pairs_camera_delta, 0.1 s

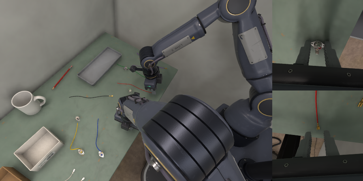R 95 -5 773, 21 57 80, 27 -82 51, 24. L -37 164 696, -8 51 85, 92 37 -14, 26. Camera 1548, 8 -50 -86

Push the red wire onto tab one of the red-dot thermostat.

R: position x=+0 y=+3 z=+5 rotation rx=+0.4 ry=+0.2 rz=-0.1 grip=-9 | L: position x=+0 y=+0 z=+0 rotation rx=+0.0 ry=+0.0 rz=+0.1
